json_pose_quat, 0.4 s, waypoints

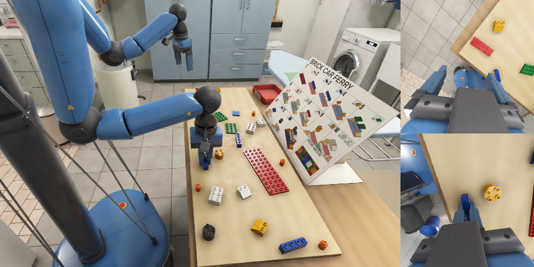R 335 -309 30, 0 0 -100, 88 -47 0, 14. L 550 173 159, 10 -1 -99, 0 -100 1, 94. Base. Camera 27 -714 531, 46 65 -61, 82 -57 2
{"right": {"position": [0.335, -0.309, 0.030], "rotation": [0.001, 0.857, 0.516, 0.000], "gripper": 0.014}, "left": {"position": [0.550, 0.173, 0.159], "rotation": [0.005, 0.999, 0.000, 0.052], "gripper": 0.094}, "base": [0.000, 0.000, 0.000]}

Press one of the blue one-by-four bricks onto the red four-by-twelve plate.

{"right": {"position": [0.344, -0.315, 0.049], "rotation": [0.001, 0.854, 0.519, 0.000], "gripper": 0.000}, "left": {"position": [0.550, 0.174, 0.159]}}
